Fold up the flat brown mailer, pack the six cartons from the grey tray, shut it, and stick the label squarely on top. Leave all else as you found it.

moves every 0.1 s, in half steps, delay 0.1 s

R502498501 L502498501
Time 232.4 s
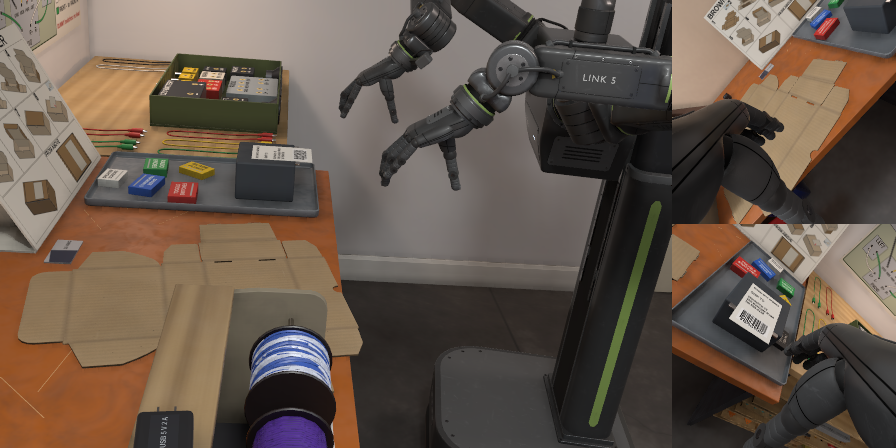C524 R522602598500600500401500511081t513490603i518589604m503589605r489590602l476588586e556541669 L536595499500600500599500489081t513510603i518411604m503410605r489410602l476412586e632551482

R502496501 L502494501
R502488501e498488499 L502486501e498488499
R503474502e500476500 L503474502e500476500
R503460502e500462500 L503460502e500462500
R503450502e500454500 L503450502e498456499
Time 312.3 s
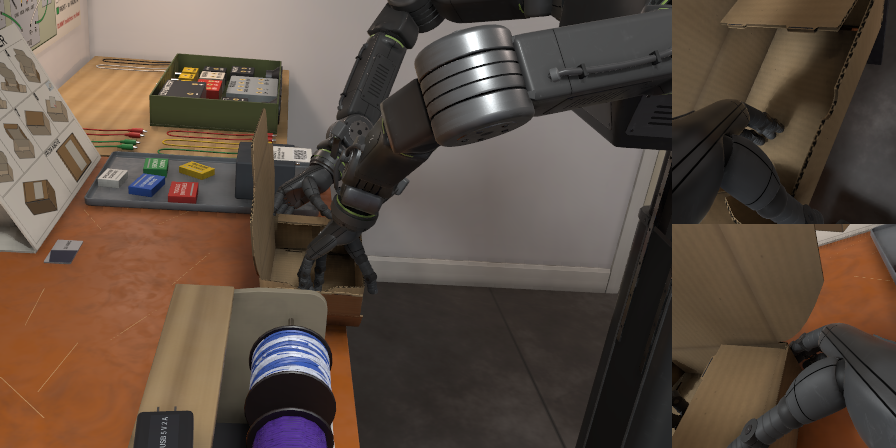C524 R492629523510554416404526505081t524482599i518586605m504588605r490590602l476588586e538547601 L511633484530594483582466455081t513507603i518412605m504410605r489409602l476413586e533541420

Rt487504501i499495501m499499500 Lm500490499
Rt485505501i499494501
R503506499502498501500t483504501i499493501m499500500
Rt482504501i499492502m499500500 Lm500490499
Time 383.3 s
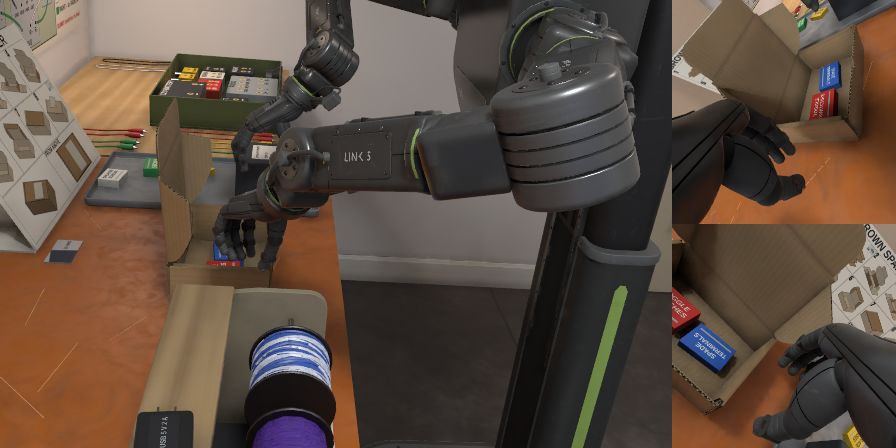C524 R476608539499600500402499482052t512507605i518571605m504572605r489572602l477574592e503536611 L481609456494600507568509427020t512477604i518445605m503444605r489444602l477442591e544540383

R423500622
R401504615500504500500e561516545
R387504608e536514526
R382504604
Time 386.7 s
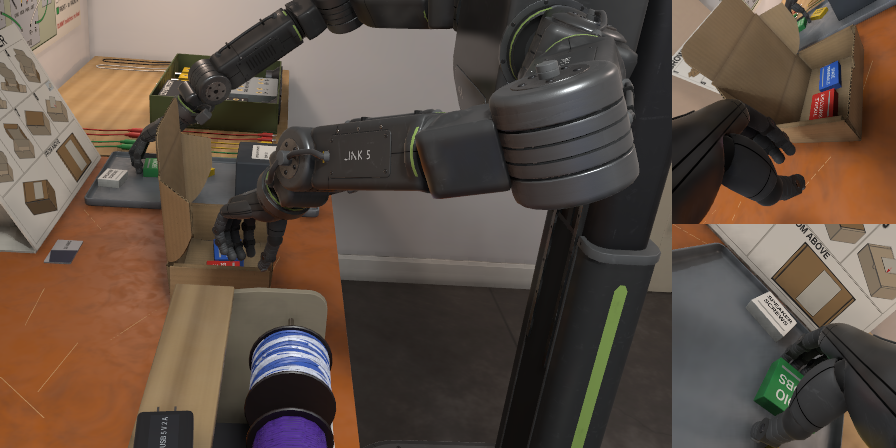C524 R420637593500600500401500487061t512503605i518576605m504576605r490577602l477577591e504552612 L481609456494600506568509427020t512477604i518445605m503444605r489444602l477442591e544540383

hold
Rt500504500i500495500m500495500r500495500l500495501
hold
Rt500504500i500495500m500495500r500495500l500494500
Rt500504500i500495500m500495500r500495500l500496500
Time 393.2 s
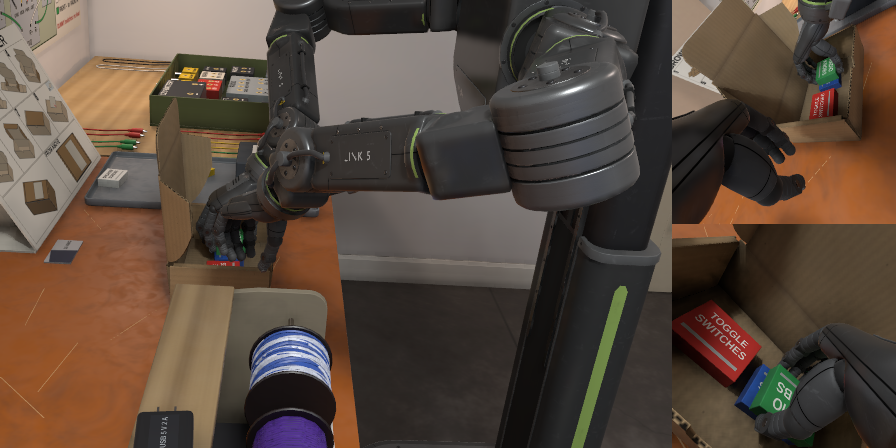C524 R466633510500600500402500482042t512509605i517563606m503564605r489563602l477561592e488552581 L481609456494600507568509427020t512477604i518445605m503444605r489444602l477442591e544540383

Rt500499500i500503500m500503500r500503500l500503500
Rt500498500i500503500m500503500r500503500l500504500
Rt500497500i500506500m500505500r500507500l501506500
Rt500499500l501507500
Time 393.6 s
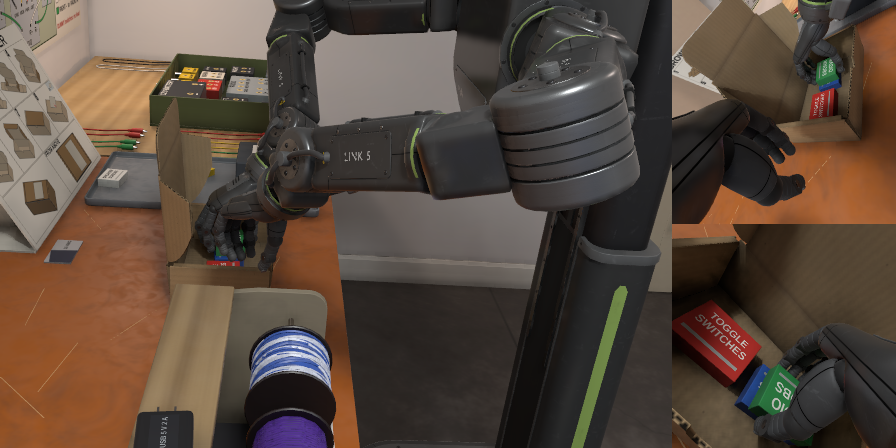C524 R466633510500600500402500482049t512506605i517568606m503568605r489568602l477566592e488552581 L481609456494600507568509427020t512477604i518445605m503444605r489444602l477442591e544540383

Rt500501500m500503500
Rl500503500
Rl499503500
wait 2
R506468502
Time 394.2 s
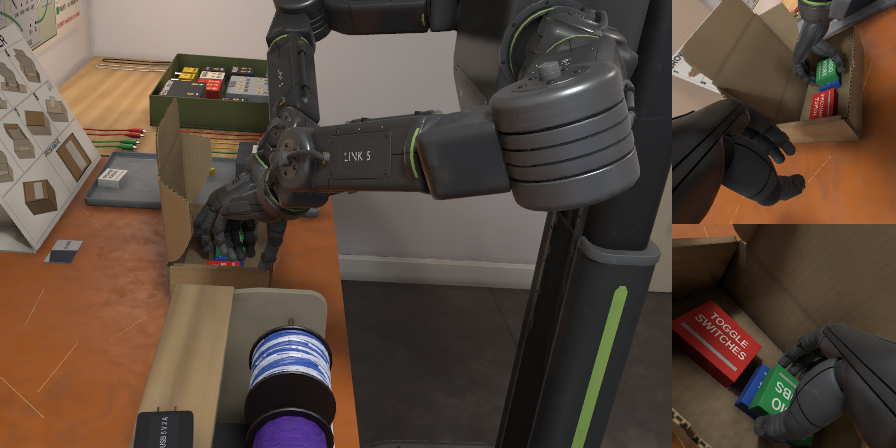C524 R466633510500600500402500482051t512507605i517571605m503571605r489572602l477574592e488552581 L481609456494600507568509427020t512477604i518445605m503444605r489444602l477442591e544540383

R514434504
R530402517
R546392535e510436550
R556408565500504500500e523428563
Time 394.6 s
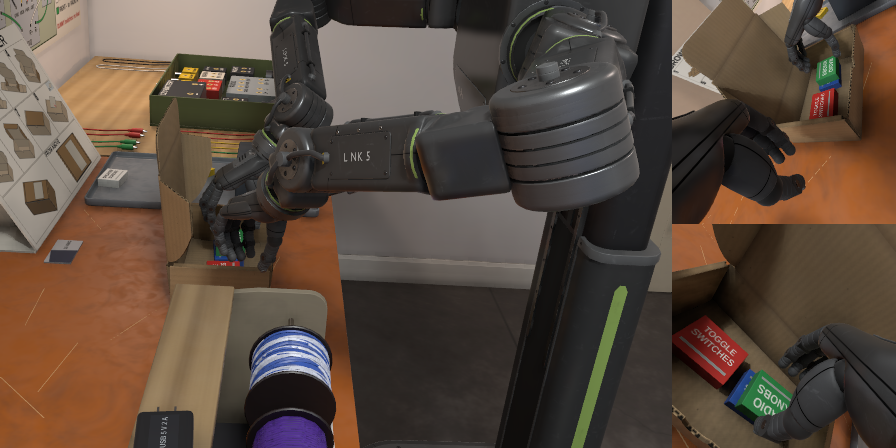C524 R471619512500600500402500482051t512507605i517571605m503571605r489572602l477574592e489544586 L481609456494600507568509427020t512477604i518445605m503444605r489444602l477442591e544540383

R553432594500508500500e537428579
R536458624500518500500e555446605
R515470646501526498500e578468622
R490482651501530498500
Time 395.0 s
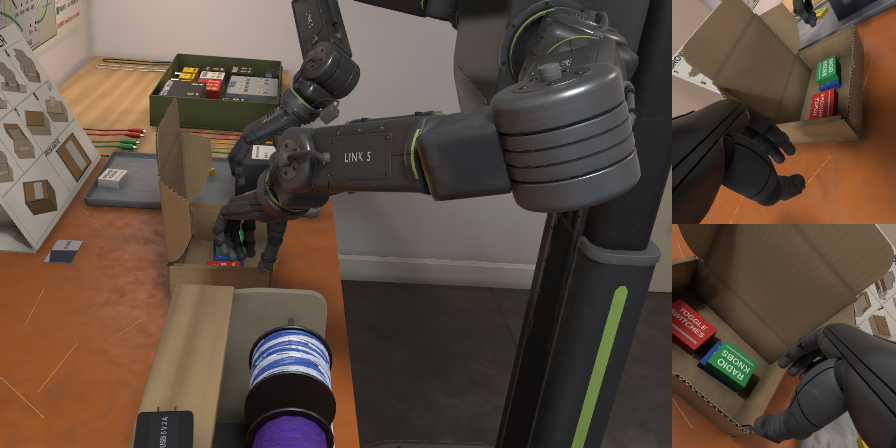C524 R477609532499600500400499490051t512507605i517571605m503571605r489572602l477574592e498534604 L481609456494600507568509427020t512477604i518445605m503444605r489444602l477442591e544540383

R470490648501534498500
R448498643501536498500
R430502640503538499500
R416504636502536501500
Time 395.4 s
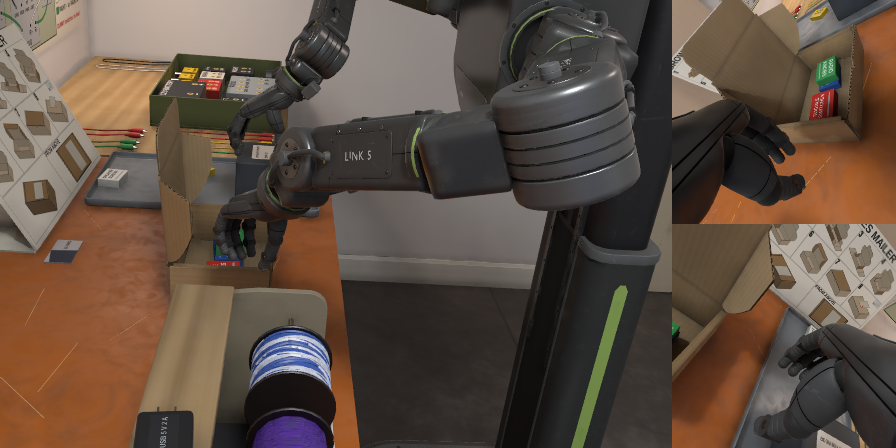C524 R471608554500600499400500509051t512507605i517571605m503571605r489572602l477574592e511535619 L481609456494600507568509427020t512477604i518445605m503444605r489444602l477442591e544540383

R409506632502536501500
R405508631502536501500
R403510630502538501500e514518512
R403516630502538501500e497518501
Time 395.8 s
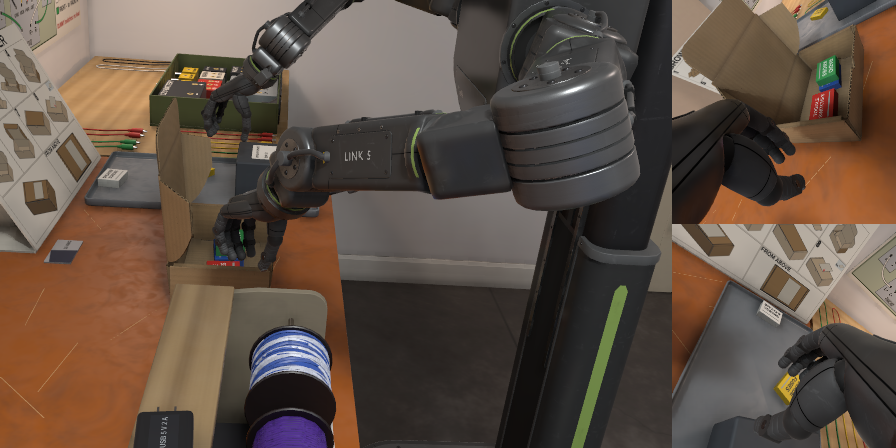C524 R452610580501600500406501533051t512507605i517571605m503571605r489572602l477574592e521537626 L481609456494600507568509427020t512477604i518445605m503444605r489444602l477442591e544540383

R410528623502536501500e483518489 Le497500501
R434554591501526503500e472518481
R461572553502516504500
R484556521
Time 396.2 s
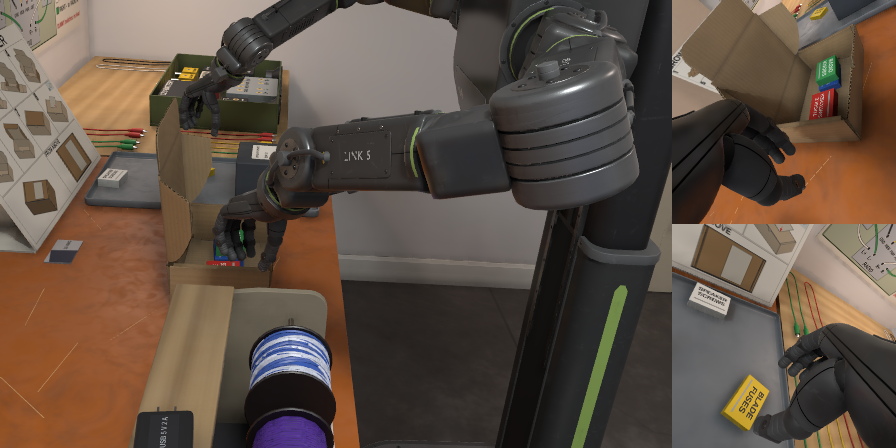C524 R440616597501600499412501548051t512507605i517571605m503571605r489572602l477574592e518540625 L481609456494600506568509427020t512477604i518445605m503444605r489444602l477442591e544540383

R496530507
R502508501
R503500499500500500500
hold
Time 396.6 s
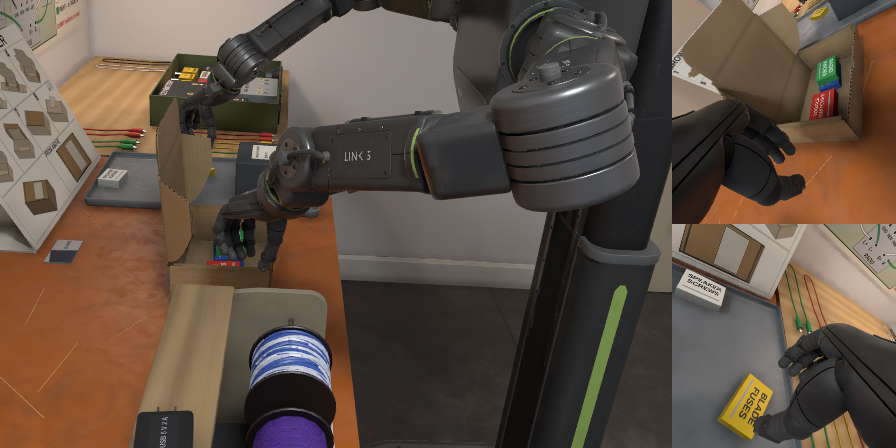C524 R438622599500600500413500550051t512507605i517571605m503571605r489572602l477574592e516542623 L481609456494600506568509427020t512477604i518445605m503444605r489444602l477442591e544540383

hold
R499526497500502500500t500497500i500503500m500504500r500503500l501501500
R499550494t500491500i500509500m500509500r500508500l501505498
R499562494t501488500i500512500m500512500r500511500l500509496
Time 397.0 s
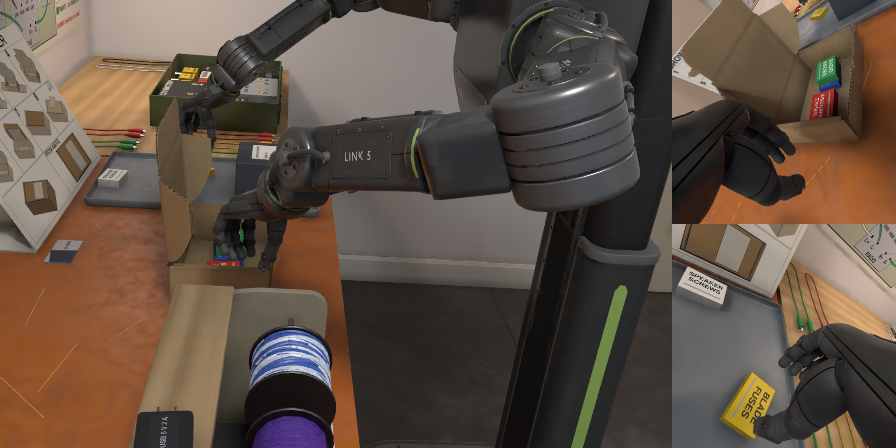C524 R438624598500600500414500550055t512506605i517573606m503573605r489574602l477575592e515543623 L481609456494600506568509427020t512477604i518445605m503444605r489444602l477442591e544540383

R501556496500502500500
R502548497t500496500
R503540499
R503526499
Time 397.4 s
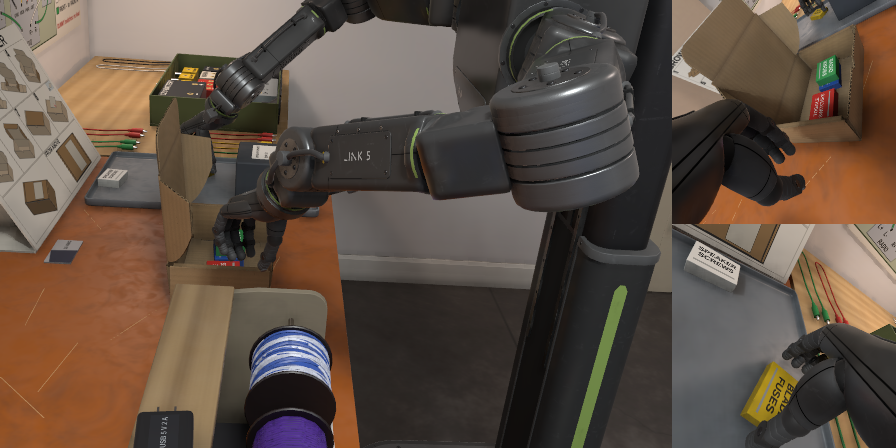C524 R438635598501600500414501551076t513495605i517584605m503583605r489583602l478580590e512548620 L481609456494600506568509427020t512477604i518445605m503444605r489444602l477442591e544540383

hold
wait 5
Rl499503499
hold
hold
